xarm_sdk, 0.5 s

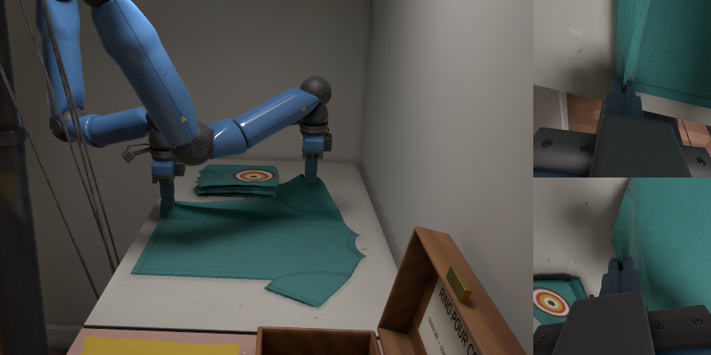R 570 -192 122, 9 15 -98, -52 -83 -17, 5. L 254 -26 53, 7 12 -99, -53 -84 -14, 3. Base. Camera -214 -1314 580, 48 82 -32, 87 -50 2
right.set_servo_cartesian([570.5, -191.6, 121.9, -169.9, -0.1, -32.1])
right.set_gripper_position(42)
left.set_servo_cartesian([254.1, -26.0, 52.8, -172.1, 0.0, -32.3])
left.set_gripper_position(29)
base.move(0.0, 0.0, 0.0)

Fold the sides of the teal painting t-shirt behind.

right.set_servo_cartesian([577.5, -189.2, 122.2, -169.9, -0.2, -32.1])
right.set_gripper_position(55)
left.set_servo_cartesian([260.6, -24.1, 53.3, -172.0, 0.0, -32.3])
left.set_gripper_position(0)
base.move(-4.6, -0.5, -0.1)
